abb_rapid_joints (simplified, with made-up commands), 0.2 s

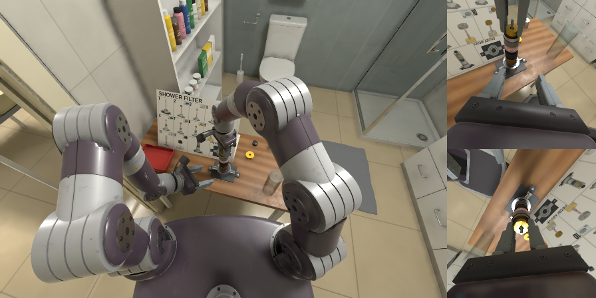R joints -27 24 26 90 -1 39 86, 427 -3 193, 1 -1 -100, 85 53 0, 29. L joints 10 -3 65 123 120 54 -6, 323 74 176, 47 -64 -61, -81 -59 -1, 64. Torso joints 740. Base. Head 0 56. Camera 13 0 824, 56 0 -83, 0 -100 0
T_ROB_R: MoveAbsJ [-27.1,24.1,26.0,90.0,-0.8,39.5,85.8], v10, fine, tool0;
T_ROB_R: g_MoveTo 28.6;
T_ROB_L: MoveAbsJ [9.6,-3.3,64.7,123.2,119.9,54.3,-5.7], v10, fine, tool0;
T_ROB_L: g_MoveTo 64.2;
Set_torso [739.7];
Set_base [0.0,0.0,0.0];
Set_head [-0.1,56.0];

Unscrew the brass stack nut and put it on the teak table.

T_ROB_R: MoveAbsJ [-27.1,24.2,25.9,90.0,-0.3,39.8,55.3], v10, fine, tool0;
T_ROB_R: g_MoveTo 1.2;
T_ROB_L: MoveAbsJ [9.6,-3.4,64.8,123.3,119.9,54.4,-5.8], v10, fine, tool0;
Set_head [0.0,55.9];
